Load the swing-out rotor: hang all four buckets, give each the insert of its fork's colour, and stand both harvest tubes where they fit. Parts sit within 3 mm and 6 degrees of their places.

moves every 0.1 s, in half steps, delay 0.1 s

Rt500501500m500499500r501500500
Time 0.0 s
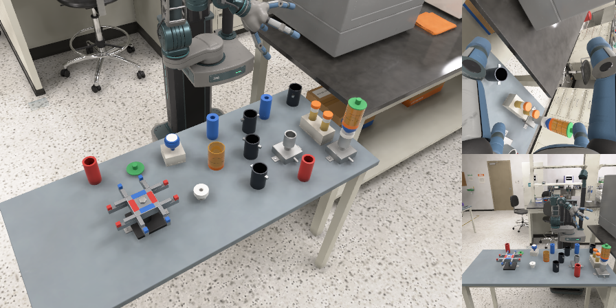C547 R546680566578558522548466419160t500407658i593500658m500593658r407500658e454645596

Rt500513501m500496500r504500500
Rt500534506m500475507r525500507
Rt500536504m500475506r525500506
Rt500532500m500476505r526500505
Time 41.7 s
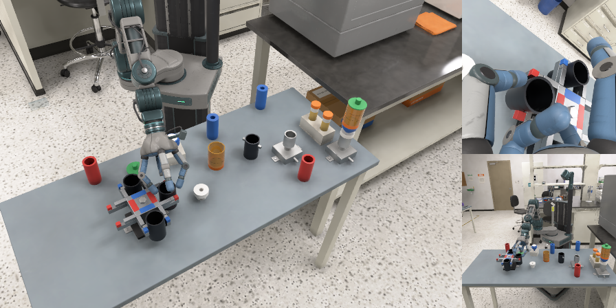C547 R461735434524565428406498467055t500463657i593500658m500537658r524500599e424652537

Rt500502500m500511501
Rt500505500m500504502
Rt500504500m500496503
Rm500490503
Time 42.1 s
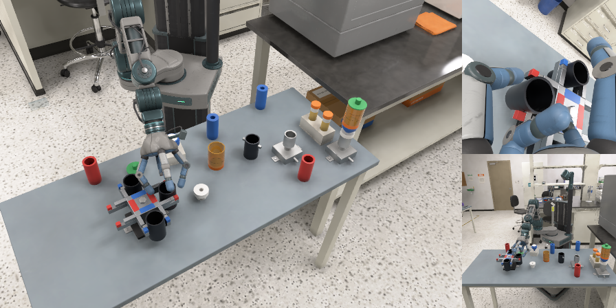C547 R460735434524565428406498467068t500460657i593500658m500547658r524500599e424652537

Rm500488502
Rm500483498
Rm500482495
Rm500491496
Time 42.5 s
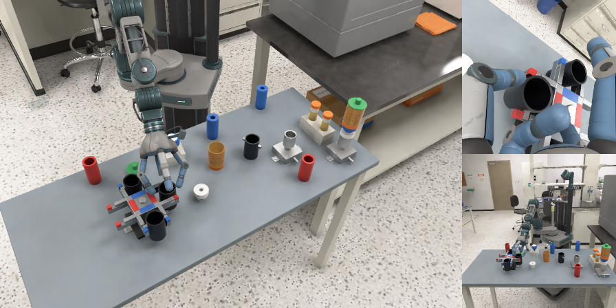C547 R460734434523565427405498468057t500462657i593500658m500538661r524500599e424652538

Rm500503497
Rm500509497
R502488501m500510497
R500468500t500499500m500510500
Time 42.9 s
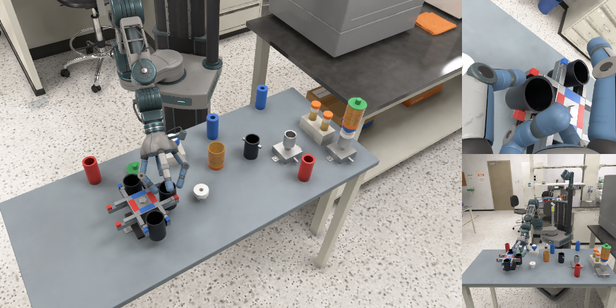C547 R460735434524565428406498467053t500462657i593500658m500535656r524500599e424652537

R510456508t500498501m500504502
R526456526500498500500m500500502
R545464543500496500500t500498500
R559472557500494500500
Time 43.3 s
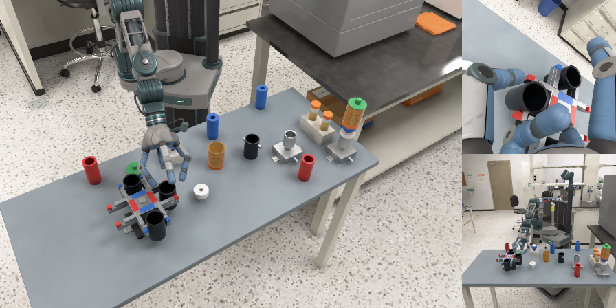C547 R463727436524565428406498466063t500461658i593500658m500542657r524500599e424650542

R570484566500492500500t500499500
R575490570501490498500
R575494570501488498500
R575496570500488500500
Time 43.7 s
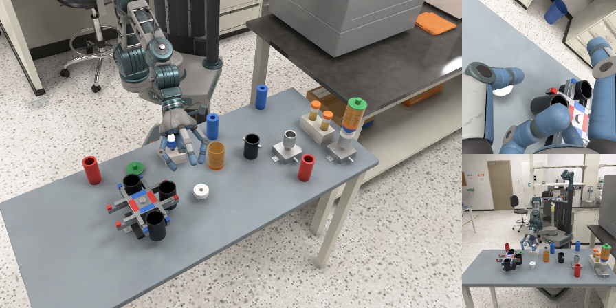C547 R477723450529565429408499461063t500459658i593500658m500541657r524500599e425647550

R577498571500486500500
R575500570502486501500
R572500571502486501500
R574502572501486498500
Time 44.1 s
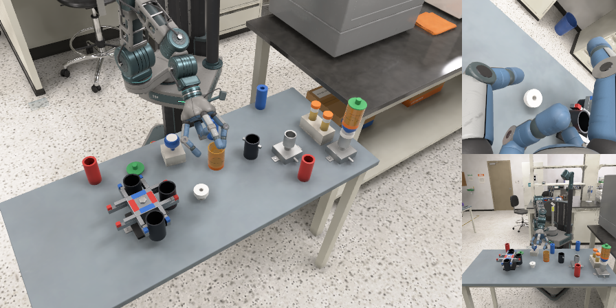C547 R493722465536564432412499452063t500459658i593500658m500541657r524500599e427645555

R577504571501488498500
R575506570500488500500
R573510569500488500500
R568512565500490500500
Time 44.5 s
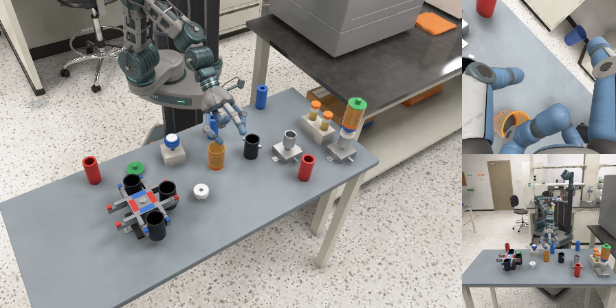C547 R509723480542564436417500444063t500459658i593500658m500541657r524500599e430645556

R560516558500492500500
R552520548500494500500
R537524535500496500500
R525528523
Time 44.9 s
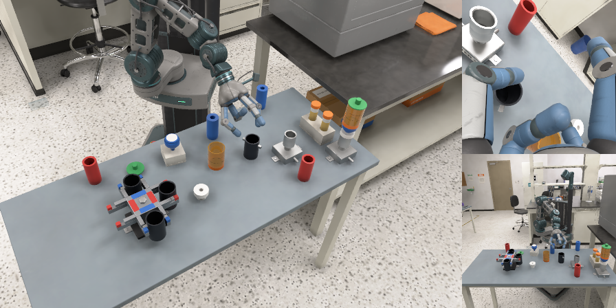C547 R522726492546564439420500440063t500459658i593500658m500541657r524500599e438645555

R512522512
R505510504
hold
hold
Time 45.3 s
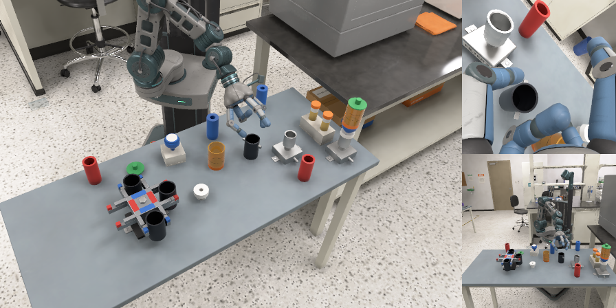C547 R525731496547564439421500439063t500459658i593500658m500541657r524500599e443646555

R500516500
R500534500501500498500
R500542500
R498540499
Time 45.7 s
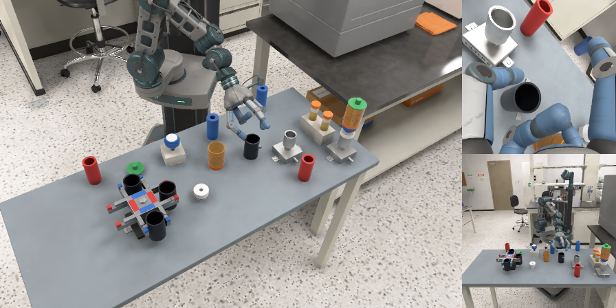C547 R526734496547564439421500439063t500459658i593500658m500541657r524500599e445646554

R499534502
R499526502
R500514500
hold
